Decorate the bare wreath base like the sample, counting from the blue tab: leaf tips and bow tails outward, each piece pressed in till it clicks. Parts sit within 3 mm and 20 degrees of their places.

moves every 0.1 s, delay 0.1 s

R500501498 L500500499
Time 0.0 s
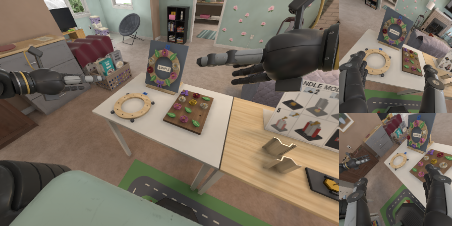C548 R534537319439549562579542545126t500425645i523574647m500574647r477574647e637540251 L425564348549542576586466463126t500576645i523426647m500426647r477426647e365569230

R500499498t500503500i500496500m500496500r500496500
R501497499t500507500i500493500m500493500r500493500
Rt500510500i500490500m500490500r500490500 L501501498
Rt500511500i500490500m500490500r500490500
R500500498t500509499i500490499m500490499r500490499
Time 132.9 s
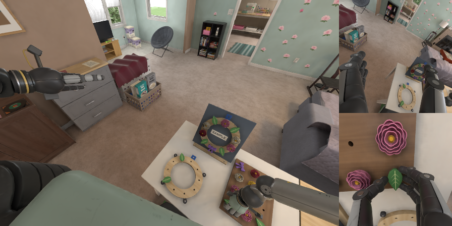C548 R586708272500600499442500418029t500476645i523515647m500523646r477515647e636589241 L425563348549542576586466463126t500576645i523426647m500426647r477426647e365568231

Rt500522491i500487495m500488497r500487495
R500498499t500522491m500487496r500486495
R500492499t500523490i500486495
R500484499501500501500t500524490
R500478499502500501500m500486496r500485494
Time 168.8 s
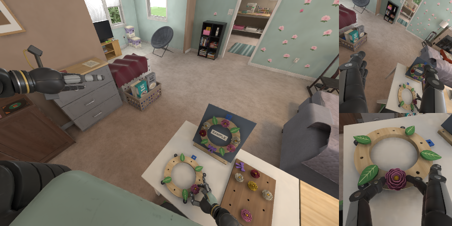C548 R541710288460565564579490560041t500471643i523584643m500530646r477578645e621618208 L425563348549542576586466463126t500576645i523426647m500426647r477426647e365568231

hold
hold
Rt500524492i500503498m500460484
R501502499t500508498i500501499m500485497
Rt500499500i500501500m500500501
R500502499
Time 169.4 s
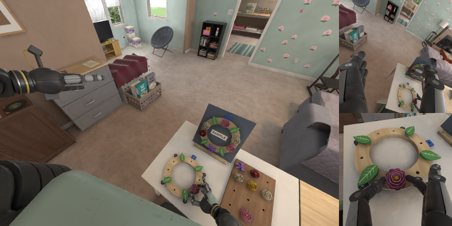C548 R541710288460565564579489560043t500470644i523583644m500531646r477578645e621618208 L425563348549542576586466463126t500576645i523426647m500426647r477426647e365568231

Ri500502499m500500499
Rt500500499m500500499
Rt500497500i500504498m500502499r500505498
Rt500496500
R500500500
R501495500t500495501i500507495m500503500r500508496
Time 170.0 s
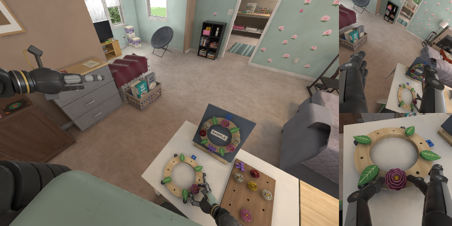C548 R541710288460565564579489560050t500467643i523586642m500534646r477581643e621618208 L425563348549542576586466463126t500576645i523426647m500426647r477426647e365569231

R501488499i500506496r500513492
R501480499t500496501i500511492r500513491e511488500
R501475499i500508494r500512491
R505475497500502500500i500511491r500508494
R510478494500504500500
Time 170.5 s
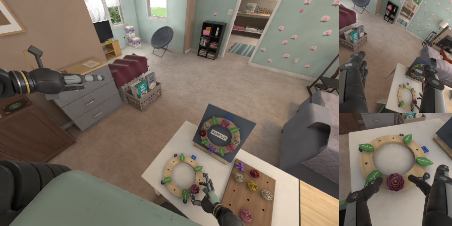C548 R541700288460565565579489560057t500462645i523594637m500537646r477597633e625614208 L425563348549542576586466463126t500576645i523426647m500426647r477426647e365569231

R521487489500509500500i500508493r500504498
R531496483500514500500t500499500i500504496r500503498
R538500479501517500500i500504496
R544501477501520500500
R546501476501521500500i500504496e504488481
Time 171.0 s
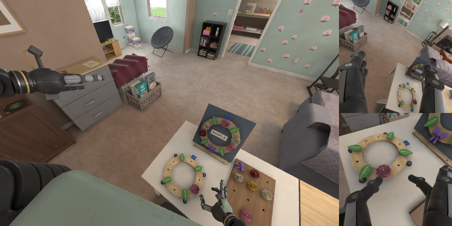C548 R557695280476565572591489540058t500461645i523598633m500537646r477602629e629607199 L425563348549542576586466463126t500576645i523426647m500426647r477426647e365569231

R546502476500521500500
R547502477500521499500
R547502477500521499500
R547502476500522500500i500504496
R545501477501522500500
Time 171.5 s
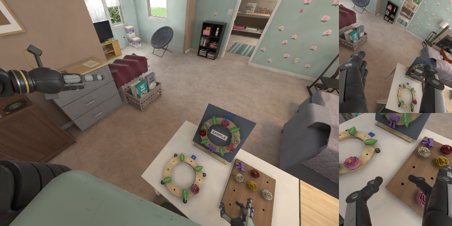C548 R583695268506566575599489502058t500461645i523598633m500537646r477602629e630601189 L425563348549542576586466463126t500576645i523426647m500426647r477426647e365568231

R541501479500519499500
R537502482500517499500
R526505487500512499500i500504496
R515507493500507500500e500501502
R507509497
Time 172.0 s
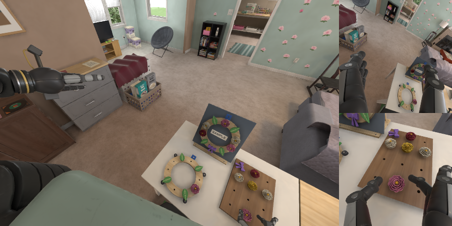C548 R602695259527565571596489473058t500461645i523598634m500537646r477602629e630598185 L425563348549542576586466463126t500576645i523426647m500426647r477426647e365568231

R502510499500501500500
R500510500
R500508500i500504496
R500505500
R500503499
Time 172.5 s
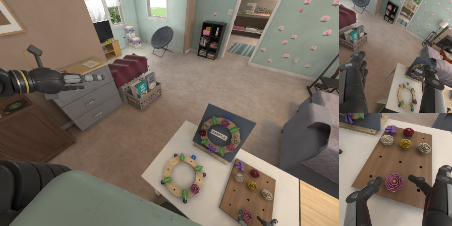C548 R603699258529565570595489471058t500461645i523597634m500537646r477602629e629600186 L425563348549542576586466463126t500576645i523426647m500426647r477426647e365568231

hold
R500502500i500504497
hold
hold
Ri500504496
hold
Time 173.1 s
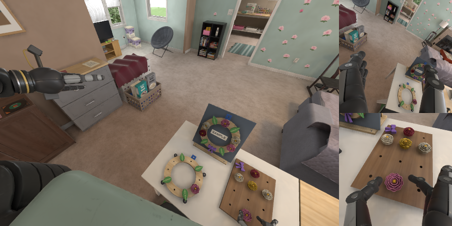C548 R603700258529565570595489472058t500461645i523600632m500537646r477602629e629601186 L425563348549542576586466463126t500576645i523426647m500426647r477426647e365568231

Ri500504497
R499501500i500502498
Ri500504496
Ri500502498
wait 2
R501510499
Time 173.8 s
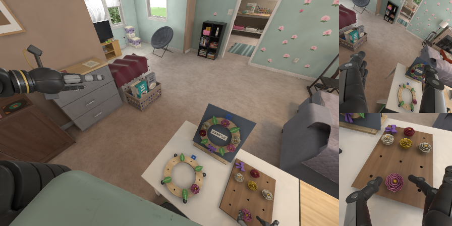C548 R603700258529565570595489472058t500461645i523603629m500537646r477602629e629601186 L425563348549542576586466463126t500576645i523426647m500426647r477426647e365568231

R501518500
R500519500500500499500
R500515500
R500511499
R500508500
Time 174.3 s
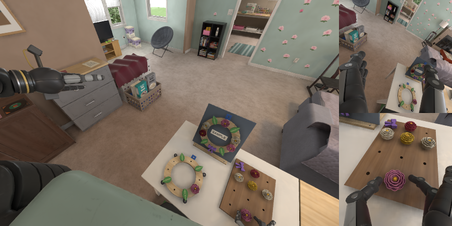C548 R603707258529565570595488471058t500461645i523603629m500537646r477602629e626605186 L425563348549542576586466463126t500576645i523426647m500426647r477426647e365568231

R500505499
hold
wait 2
R501502500t500503500m500497500
Rt500507500m500493500
Rt500510500m500490500
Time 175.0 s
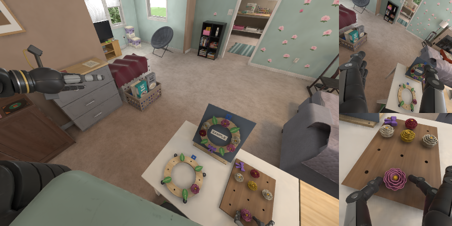C548 R603708258529565570595488471056t500462645i523603629m500536646r477602629e625606187 L425563348549542576586466463126t500576645i523426647m500426647r477426647e365568231

Rt500512500m500489500
Rt500503500i500499501m500496500
Rt500514496i500496504m500478493r500498502
Rt500525491i500494505m500460482r500495504
Rt500532487i500494505m500453475r500492506
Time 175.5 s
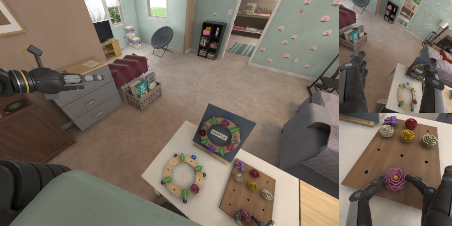C548 R603709258529565570595488472043t500468645i523601630m500529646r477602630e625606187 L425563348549542576586466463126t500576645i523426647m500426647r477426647e365568231

Ri500494505m500455476r500493505
Rt500533486i500494505m500453475r500494505
R500498499t500533487i500493505r500493504
R500492499i500494504r500493504
R500485499r500493504
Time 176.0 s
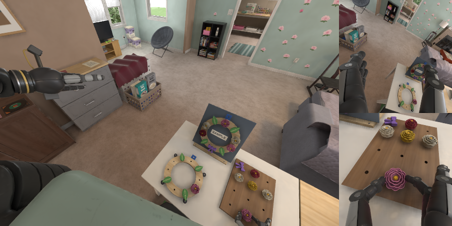C548 R603708258529565570595488472041t500470644i523593637m500528646r477592638e625606187 L425563348549542576586466463126t500576645i523426647m500426647r477426647e365568231

R501478500i500495503r500493504
R499475503i500495503r500493504
R495478507501499500500i500495503r500493504
R487485515500497500500
R477494526500495500500e500507510
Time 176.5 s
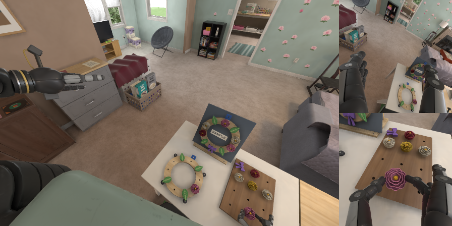C548 R601696260528565570595488473041t500470644i523585642m500528646r477580644e629600186 L425563348549542576586466463126t500576645i523426647m500426647r477426647e365568231

R469499536501492500500i500498501r500498501
R464501543501491500500
R461501545500490501500
R460501546500490501500
R461501546500490500500i500498501e489521525
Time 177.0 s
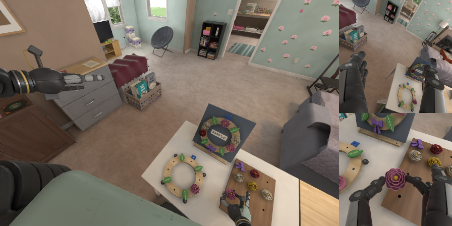C548 R582695282517565574599489488041t500470644i523583643m500528646r477578645e625609193 L425563348549542576586466463126t500576645i523426647m500426647r477426647e365568231

R460501546500490500500e489521529
R460500547500490500500e488520531
R461501546500490500500
R461500546500489501500
R461501545499489501500
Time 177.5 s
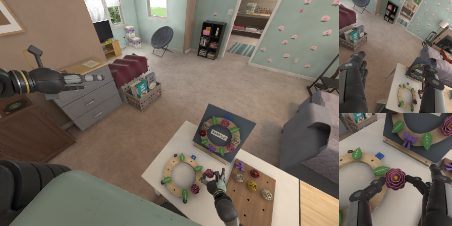C548 R560695307503565576599488506041t500470644i523581644m500528646r477578645e617622208 L425563348549542576586466463126t500576645i523426647m500426647r477426647e365568231

R463500543500490500500e485512536
R466501539500491500500e485510534
R474504531500493501500e486507527
R483509519500496501500
R492513509500498500500
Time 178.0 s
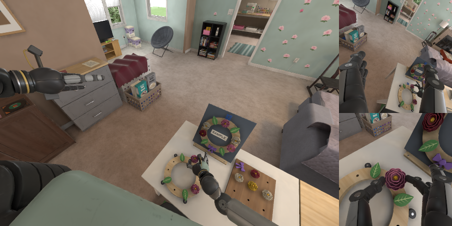C548 R542696328491565576597488521041t500470644i523581644m500528646r477578645e608629225 L425563348549542576586466463126t500576645i523426647m500426647r477426647e365569231

R497515502
R500514499
R501513498
R500509499
R500505499
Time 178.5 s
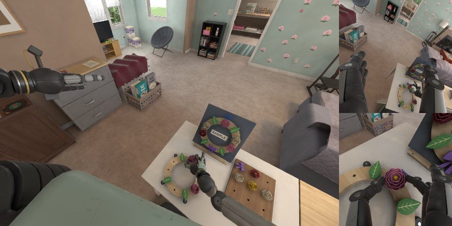C548 R541703330490565575597488522041t500470644i523581644m500528646r477578645e604631227 L425563348549542576586466463126t500576645i523426647m500426647r477426647e365569231

hold
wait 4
R501501498
hold
hold
hold
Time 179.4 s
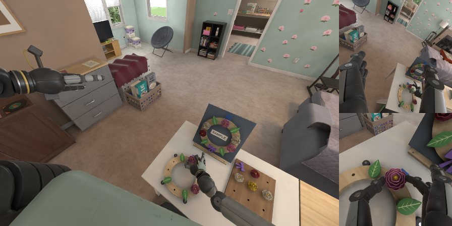C548 R541704329490565575597488522041t500470644i523581644m500528646r477578645e603631227 L425563348549542576586466463126t500576645i523426647m500426647r477426647e365569231

R499502499
R498505499
R499507498
R501507498
R501506499
R501505500
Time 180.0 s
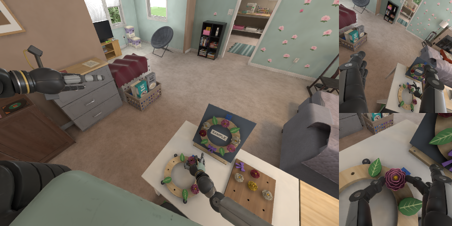C548 R540706329490565575597488522041t500470644i523581644m500528646r477578645e602632227 L425563348549542576586466463126t500576645i523426647m500426647r477426647e365569231

R501504499
hold
hold
hold
R500506499e501499504
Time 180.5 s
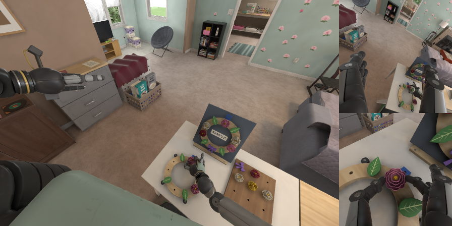C548 R540708329490565575597488522041t500470644i523581644m500528646r477578645e601632227 L425563348549542576586466463126t500576645i523426647m500426647r477426647e365568231

R500511499
R500513500
R501514498
R501515497
R501515498498499499500
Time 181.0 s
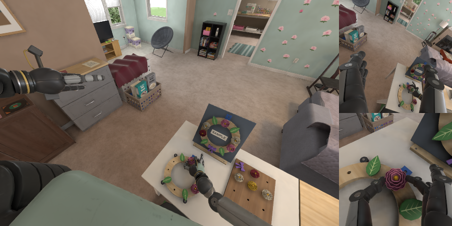C548 R540710330490564576597489522041t500470644i523581644m500529646r477578645e600633229 L425563348549542576586466463126t500576645i523426647m500426647r477426647e365569232

R502511498
R502506498
R502501498
R502498498
R501497498
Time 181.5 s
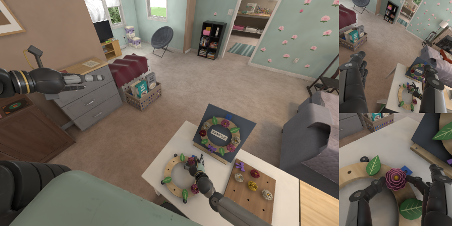C548 R540710330490565576597489523041t500471643i523581644m500530646r477578645e601633228 L425563348549542576586466463126t500576645i523426647m500426647r477426647e365569231

R501496499
hold
hold
hold
R500500499
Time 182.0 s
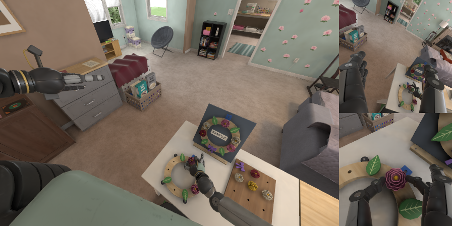C548 R540709329490565575597489523041t500470644i523581644m500529646r477578645e601632228 L425563348549542576586466463126t500576645i523426647m500426647r477426647e365568231

Rt500523492m500464486
R500502499t500507499m500489498
Rt500499500m500500501
R501502499
Rm500500499
Rt500500499m500500499
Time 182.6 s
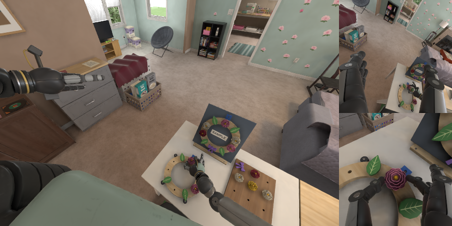C548 R540709329490565575597488523046t500468644i523581644m500531647r477578645e601632228 L425563348549542576586466463126t500576645i523426647m500426647r477426647e365568231

Rt500498500m500502499
Rt500497500m500503500
Rm500502500
R500500498
R500495498t500496500i500510494m500503500r500512493
R500488499t500496501i500516490r500514492
R501479499i500516489r500514492e511494501
R502475499500501500500i500510492m500502501r500513491e513492500
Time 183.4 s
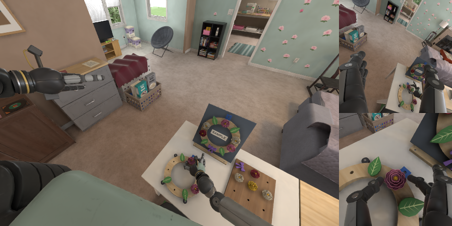C548 R540706329490565575597489523054t500463644i523589640m500535646r477586641e602632227 L425563348549542576586466463126t500576645i523426647m500426647r477426647e365568231

R506475497500503500500i500505496r500511492e512493497
R512480494500505500500i500508493r500508493
R525489490500510501500r500505496
R536496485500516501500i500504496
R545500482501520501500i500502498e506497482
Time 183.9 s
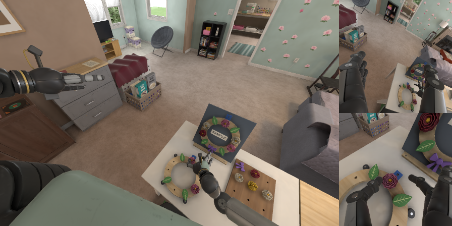C548 R546695327496566575598489514059t500461645i523601631m500537647r477601630e608629224 L425563348549542576586466463126t500576645i523426647m500426647r477426647e365568231

R551501480501522501500i500502498e506497483
R552501480500523501500i500502498e504498484
R553502479500524501500i500504497e503498485
R553501480501524501500e502498488
R554501481501524500500i500503498e502498490
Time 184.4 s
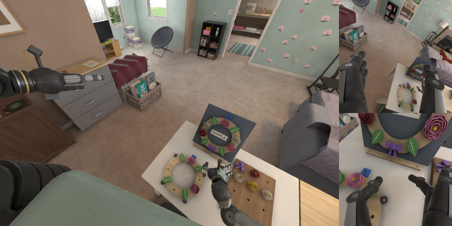C548 R570694318522566572597491479059t500461645i523600632m500537647r477602629e611627215 L425563348549542576586466463126t500576645i523426647m500426647r477426647e365568231

R553502480500523500500e501499492
R551501481501523500500e502499494
R549501482501522500500e502498495
R542502485500518500500e502498497
R529504489500513500500e501499498
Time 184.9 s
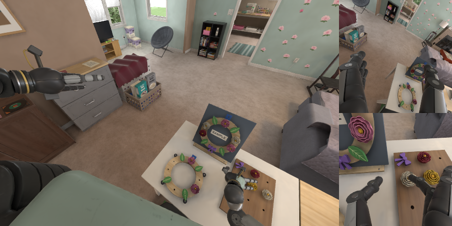C548 R602695307551565556577494437059t500461645i523602630m500537647r477602629e612626210 L425563348549542576586466463126t500576645i523426647m500426647r477426647e365568231

R516506494500508500500
R508509497
R502511499
R500510499
R500507499
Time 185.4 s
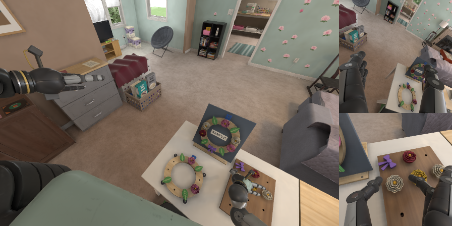C548 R610698303558566548568494427059t500461645i523602630m500537647r477602629e611626209 L425563348549542576586466463126t500576645i523426647m500426647r477426647e365569231

R501505499
hold
hold
R500502500
R500510499501500500500
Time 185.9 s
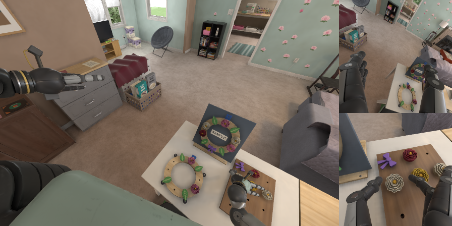C548 R610700303558566548568493427059t500461645i523602630m500537647r477602629e611627209 L425563348549542576586466463126t500576645i523426647m500426647r477426647e365569231

R500518499
R500519499
R500516499e498502502
R500512499
R500508499
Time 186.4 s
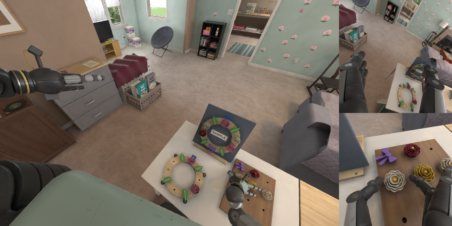C548 R610707303558565549568494427059t500461645i523602630m500537647r477602629e608629210 L425563348549542576586466463126t500576645i523426647m500426647r477426647e365569231

R501505499
hold
R500501499
hold
Rt500502500m500498500
Rt500505500m500494500
Rt500509500m500491500
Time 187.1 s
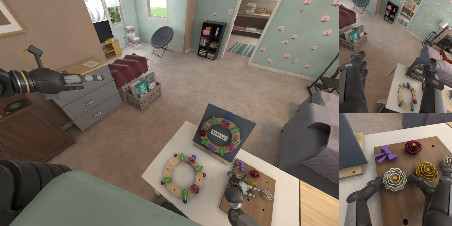C548 R610709304558565549568494427057t500462645i523602630m500537647r477602629e607629210 L425563348549542576586466463126t500576645i523426647m500426647r477426647e365568231

Rt500511500m500489500
Rt500502500m500498499
Rt500512497i500499501m500480494r500498501
Rt500525492i500496503m500462484r500496504
Rt500534486i500493506m500452475r500494505
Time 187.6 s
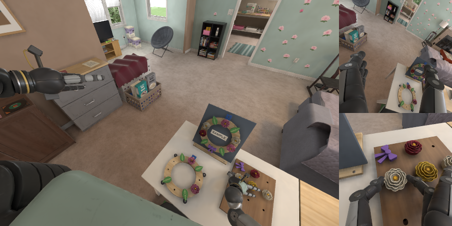C548 R610709303558565549568494427044t500468645i523601630m500530646r477601631e607629210 L425563348549542576586466463126t500576645i523426647m500426647r477426647e365568231

Ri500493505r500494505
Rt500535486i500494505m500452475r500494505
R500500499t500534486i500493505r500494505
R500495499i500493504r500493505
R500488499
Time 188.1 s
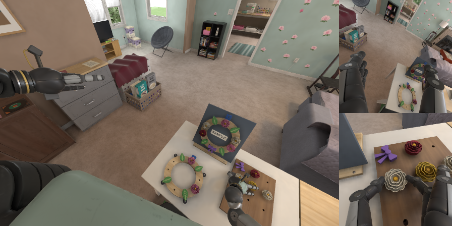C548 R610709304558565549568494427042t500469644i523591638m500529646r477593637e607629210 L425563348549542576586466463126t500576645i523426647m500426647r477426647e365568231

R501480499i500495503r500497502
R500476499i500493504r500498501
R496477498500499500500e510493500
R489481498500497500500i500496502r500498501e507495502
R477489498501494500500i500498501r500496502e500500503
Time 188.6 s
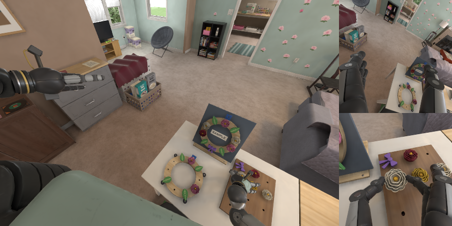C548 R609697303557566550569494428042t500469644i523582644m500529646r477588641e611627209 L425563348549542576586466463126t500576645i523426647m500426647r477426647e365568231

R463497497500491500500
R453500497500488500500i500498501r500496502
R448501496500487500500r500496502e484511502
R445501496501486500500e479513498
R445500497501486500500r500497501e471516487
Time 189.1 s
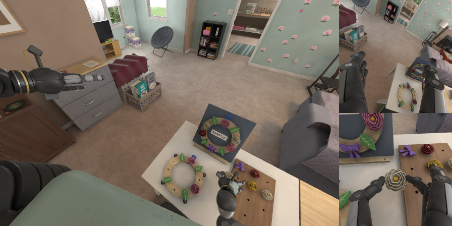C548 R586695302546566560582494443042t500469644i523580645m500529646r477582643e607630210 L425563348549542576586466463126t500576645i523426647m500426647r477426647e365568231

R445501496500486500500e468515484
R446501495500487500500i500499500r500497501e474511492
R450501496501488500500e481507499
R457503497500489500500e486506501
R471507498500492500500
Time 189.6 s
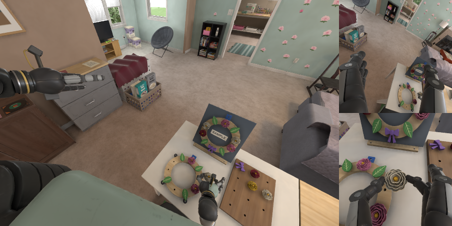C548 R557695301530565569593494465042t500469644i523578645m500529646r477579645e593637205 L425563348549542576586466463126t500576645i523426647m500426647r477426647e365569231

R483511498500495500500
R492514498
R498515499500499501500
R500513499
R501510499
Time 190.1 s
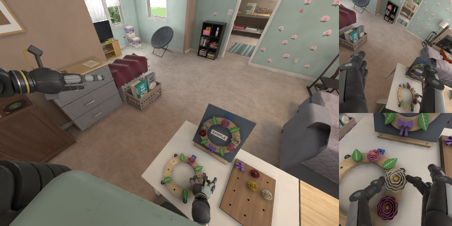C548 R549701300526566571596494471042t500469644i523578645m500529646r477578645e589638206 L425563348549542576586466463126t500576645i523426647m500426647r477426647e365568231

R501506499
R501504500
hold
hold
hold
R501503501
